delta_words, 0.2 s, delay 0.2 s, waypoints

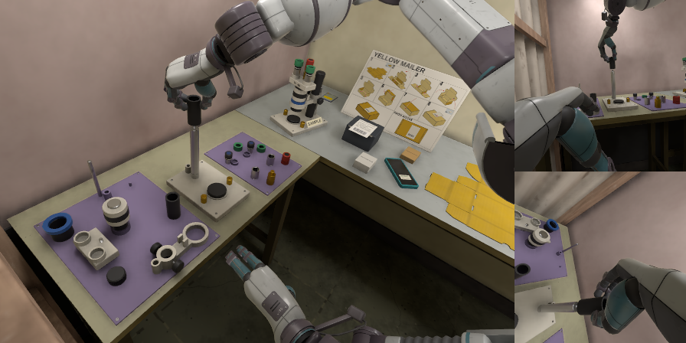R -113 364 658, 3 86 50, -100 0 6, 27, tips 22 35 153, 34 81 154, 9 82 154. L 87 605 341, -5 73 68, 78 46 -43, 119, tips 21 14 152, 30 -130 154, 6 -130 154. Base. Camera 636, 8 65 75, 99 -13 0

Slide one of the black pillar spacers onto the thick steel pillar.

R right 1 down 12 ccw 1 close 15t500514496i499494499m499492497 L right 0t500500500i500500500m500500500 B500501500
